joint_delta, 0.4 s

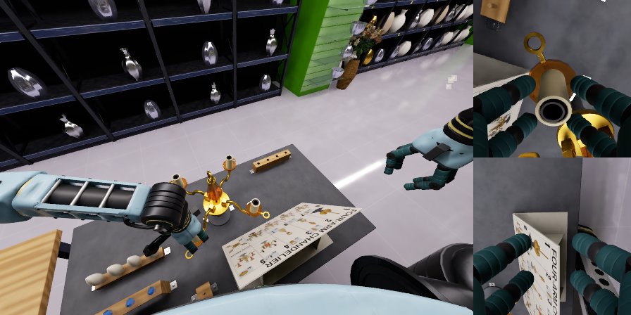R joints 78 117 -64 124 -77 100 -6, 275 -470 400, 0 0 -100, -96 -27 0, 33, tips 18 -25 131, 19 24 131, -19 24 131, -19 -24 131. L joints 89 41 -108 139 -106 78 136, 278 93 230, 3 -1 -100, 81 58 2, 27, tips 19 22 131, 19 -21 131, -19 -21 131, -19 21 131. Torso joints 821. Base. Head -10 50. Camera 128 -15 737, 63 -11 -77, -17 -98 0

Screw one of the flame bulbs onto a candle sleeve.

R500500500500500500500501t500500500i500501500m500500500r500500500 L506503508504511504499509t500504500i500495500m500494500r500505500 B500500500
